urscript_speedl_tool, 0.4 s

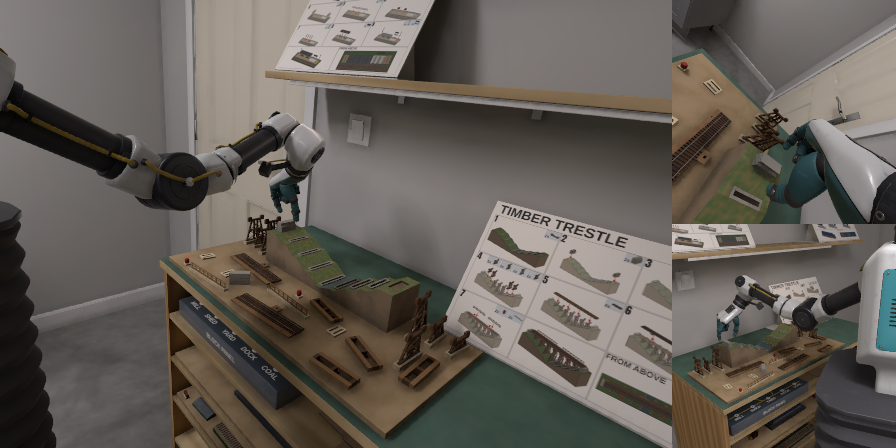R -98 315 990, 19 96 19, -66 -2 75, 37, tips 14 11 125, 15 82 126, 6 44 74, -10 40 66, -22 39 59. Base. Camera 462, 3 32 95, 100 -9 0

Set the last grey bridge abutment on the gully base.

speedl(in_tool([0.040, -0.017, -0.029, 0.16, 0.06, 0.57]), a=5)
rq_move(151)
set_thumb([0.000, 0.000, 0.000])
set_index([0.000, 0.000, 0.000])
set_middle([0.000, 0.000, 0.000])
set_ring([0.000, 0.000, 0.000])
set_little([0.000, 0.000, 0.000])
set_base([0.000, 0.000, 0.000])
